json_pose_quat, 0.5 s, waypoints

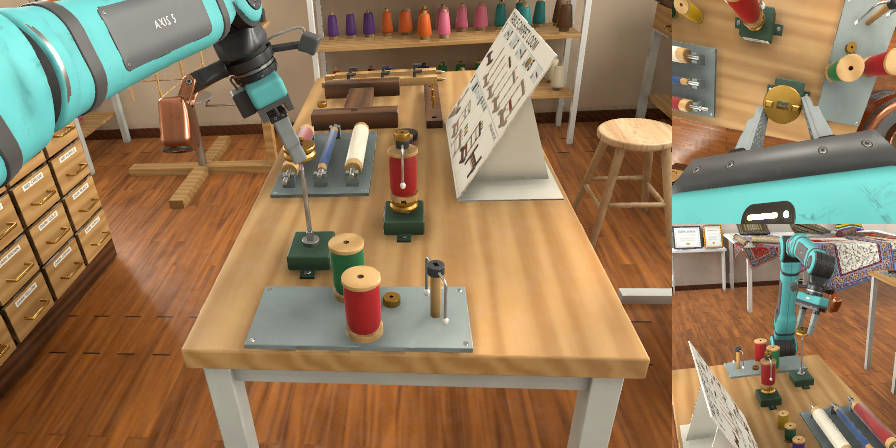R 854 38 198, 18 -24 -95, -79 -61 0, 47. Camera 163 -327 512, 79 35 -50, 36 -93 -8
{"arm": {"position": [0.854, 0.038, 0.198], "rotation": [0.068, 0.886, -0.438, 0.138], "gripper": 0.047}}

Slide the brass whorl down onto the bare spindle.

{"arm": {"position": [0.854, 0.038, 0.103], "rotation": [0.070, 0.885, -0.438, 0.141], "gripper": 0.037}}
